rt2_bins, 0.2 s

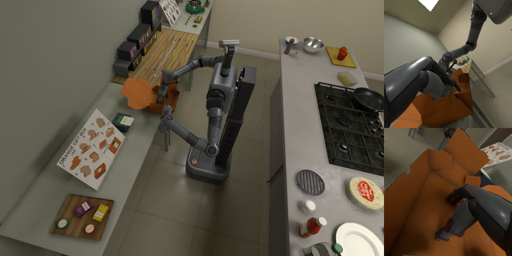R 494 -30 878, 2 0 -100, 16 99 1, 81, tips 17 -2 124, 28 96 125, 6 96 124, -17 97 121. L 386 154 981, 13 -71 -69, -12 68 -72, 0, tips 16 -40 123, 24 -51 125, 6 -50 124, -13 -51 121. Base. Camera 59 1212 2161, 8 -62 -78, -97 -22 7

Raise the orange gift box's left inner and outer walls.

0 128 128 128 128 128 128 38 128 128 128 128 128 128 128 128 128 128 128 128 131 97 132 151 132 126 255 128 128 128 128 128 128 128 128 128 128 128 128 128 128 128
